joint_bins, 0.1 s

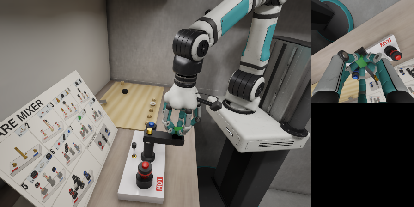R joints -31 0 118 0 62 41, 413 213 165, 0 0 -100, 98 -18 0, 28, tips 0 -23 147, 17 -5 146, 12 18 147, -12 17 147, -18 -6 147. Torso joints 583. Base. Camera 577 654 501, -17 -86 -48, -99 15 7

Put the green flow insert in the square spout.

128 128 130 127 125 127 21 128 128 128 128 128 128 129 128 129 127 129 129 128 128 128 128 128 128 128
